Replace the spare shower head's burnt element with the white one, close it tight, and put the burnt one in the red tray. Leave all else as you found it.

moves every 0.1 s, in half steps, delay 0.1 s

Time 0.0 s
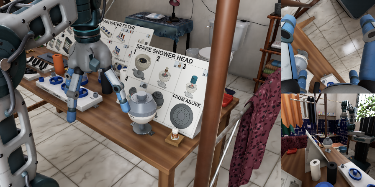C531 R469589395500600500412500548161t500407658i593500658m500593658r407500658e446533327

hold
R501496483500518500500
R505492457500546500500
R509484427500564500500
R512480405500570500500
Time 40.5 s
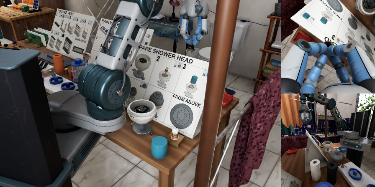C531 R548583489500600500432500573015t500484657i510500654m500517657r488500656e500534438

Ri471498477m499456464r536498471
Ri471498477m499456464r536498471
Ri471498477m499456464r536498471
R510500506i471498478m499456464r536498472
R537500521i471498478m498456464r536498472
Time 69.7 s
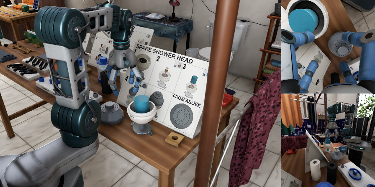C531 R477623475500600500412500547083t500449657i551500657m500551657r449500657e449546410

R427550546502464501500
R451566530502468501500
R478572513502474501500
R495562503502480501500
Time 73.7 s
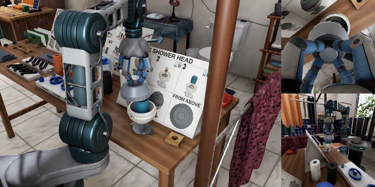C531 R495610465500600500451500413033t500476656i525500657m500528657r474500657e467547398

R516510490502482501500e541542479
R508520491502480501500
R508524491501482498500
R508522494501482498500
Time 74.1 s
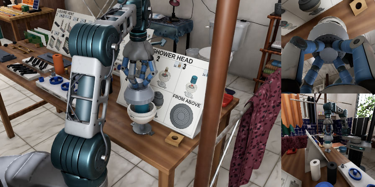C531 R497613463500600500462500408033t500476656i525500657m500528657r474500657e472553396

R512522492501480498500
R509526492500482500500
R505532497500482500500
R503528500500486500500
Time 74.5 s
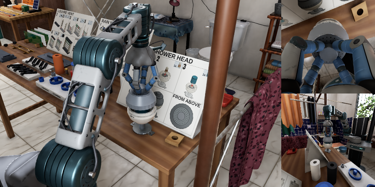C531 R499619462500600500476500403033t500476656i525500657m500528657r474500657e475563395

R500516497500492500500
Rt500527485i460501472m499456470r542501471
R500500500502500501500
hold
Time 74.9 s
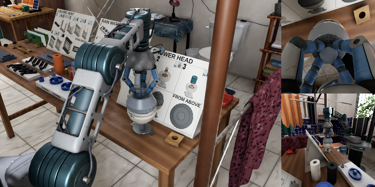C531 R499621462500600500480500402033t500476656i525500657m500528657r474500657e475564395

hold
hold
R500504500
R500508500
R500510500e507516504
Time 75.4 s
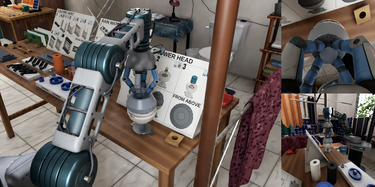C531 R499621462500600500480500402033t500476656i525500657m500528657r474500657e475565395

R500508500
R501510498
R500510500i460501472m499456470r542501471
R500504500500500500500i460501472m499456470r542501471
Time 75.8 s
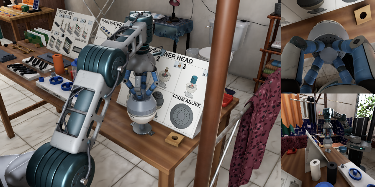C531 R499623462500600500479500402033t500476657i525500657m500528657r474500657e476567396

Ri460501472m499457471r542501471
Ri460501472m499457471r542501471
Ri460501472m499457471r542501471
R498502499500506500500i460501472m499457470r542501471
R498502499500544500500i460501472m499457470r542501470e504502501
